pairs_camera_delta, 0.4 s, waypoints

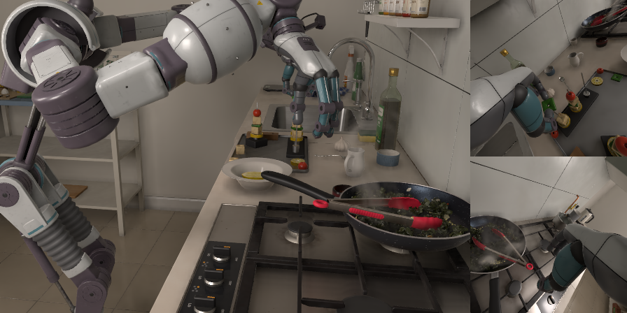R 148 -68 869, -3 95 30, 39 29 -88, 76, tips 21 10 153, 30 106 155, 5 106 155. L 229 -213 1611, -2 97 24, -84 -15 52, 14, tips 25 -33 134, 26 -80 136, 9 -56 79. Base. Camera 480, 0 -95 -32

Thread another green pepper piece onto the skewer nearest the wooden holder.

R: position x=+0 y=+1 z=+0 grip=+1 thumb thumb_x=+0 thumb_y=+0 thumb_z=+0 index index_x=+0 index_y=+1 index_z=+0 middle middle_x=+0 middle_y=-1 middle_z=+0 | L: position x=+0 y=+2 z=+1 rotation rx=+0.0 ry=+1.0 rz=+0.1 grip=-14 thumb thumb_x=+0 thumb_y=-6 thumb_z=-2 index index_x=+1 index_y=+6 index_z=-3 middle middle_x=+0 middle_y=+0 middle_z=+0 | base forward=+1 left=+0 turn_left=+0.0
